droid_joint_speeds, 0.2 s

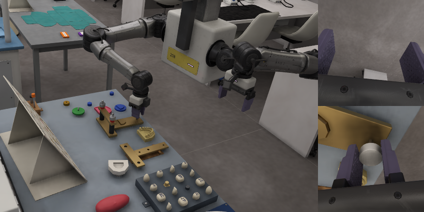R joints 87 13 -106 114 -100 76 -4, 367 26 51, 0 0 -100, -96 -29 0, 29. L joints 18 109 0 117 115 -98 26, 333 474 346, 0 0 -100, 0 -100 0, 94. Torso joints 339. Base. Camera 1318 1039 948, -63 -58 -52, -73 67 13

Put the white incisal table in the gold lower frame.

[-0.07, 0.00, -0.06, -0.05, -0.08, -0.04, -0.02, 1.00, 0.00, 0.00, 0.00, 0.00, 0.00, 0.00, 0.00, 0.00, 0.000, 0.000, 0.000, 0.00]
